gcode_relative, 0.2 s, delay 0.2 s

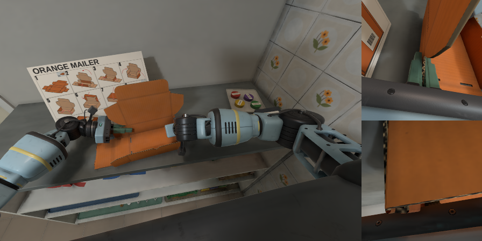R 545 -76 24, 66 5 -75, -8 100 0, 9. L 565 128 40, 6 -94 -34, -100 -7 3, 2. Base. Head -12 48. Camera 158 -16 508, 65 -14 -75, -21 -98 0

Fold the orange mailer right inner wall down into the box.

T1 G91 G1 X2.8 Y-0.3 Z15.7 A-0.1 B3.4 C0.5 S0.0
T2 G91 G1 X0.0 Y0.0 Z0.0 A0.0 B0.0 C0.0 S26.4
